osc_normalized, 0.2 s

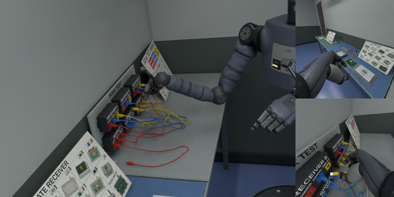R 526 -565 195, 50 -47 -73, -67 -74 2, 14, tips 15 26 124, 15 67 125, 7 44 74, -10 40 66, -22 39 60. L 534 277 384, 41 -52 -75, -89 -40 -21, 11, tips 15 -28 124, 15 -65 126, 6 -43 74, -10 -40 66, -22 -39 59. Base. Camera 1181 953 953, -37 -82 -43, -87 47 -15

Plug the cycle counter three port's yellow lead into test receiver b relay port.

[0.021, -0.060, -0.087, -0.043, -0.009, 0.176, 0.70, 0.000, 0.000, 0.000, 0.000, 0.000, 0.000, 0.000, 0.000, 0.000, 0.000, 0.000, 0.000, 0.000, 0.000, 0.000, 0.000, 0.000, 0.000, 0.000, 0.000, 0.000, 0.77, 0.000, 0.000, 0.000, 0.000, 0.000, 0.000, 0.000, 0.000, 0.000, 0.000, 0.000, 0.000, 0.000, 0.000, 0.000, 0.000, 0.000, 0.000]
